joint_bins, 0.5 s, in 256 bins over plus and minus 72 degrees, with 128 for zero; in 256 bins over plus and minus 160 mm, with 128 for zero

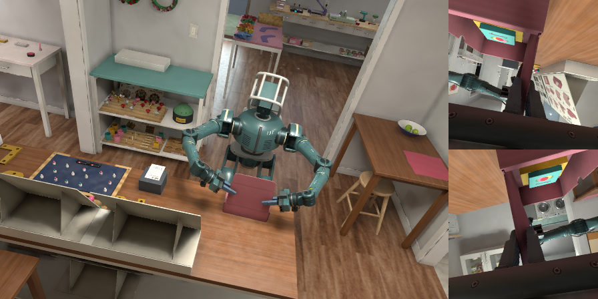R joints 96 32 -89 56 -27 71 -73, 603 -86 158, 1 91 -41, -100 1 0, 13. L joints 97 29 -96 52 -20 71 -79, 607 74 136, -2 -91 -42, 100 -3 0, 8. Torso joints 242. Base. Camera 1743 -128 1233, -80 -3 -59, -15 98 16

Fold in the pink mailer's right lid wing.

128 125 129 122 128 130 127 0 128 128 128 128 128 128 128 15 128 128 128 128
